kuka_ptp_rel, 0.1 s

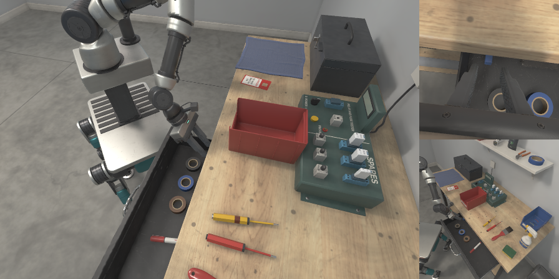R joints 117 -67 134 128 137 57 -129, 458 217 87, 40 37 -84, 69 -72 0, 41. Torso joints 279. Camera 899 1 780, -54 29 -79, 49 87 -2

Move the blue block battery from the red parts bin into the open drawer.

PTP_REL {A1 0.16, A2 -1.29, A3 0.63, A4 -1.55, A5 0.75, A6 -0.38, A7 0.44}
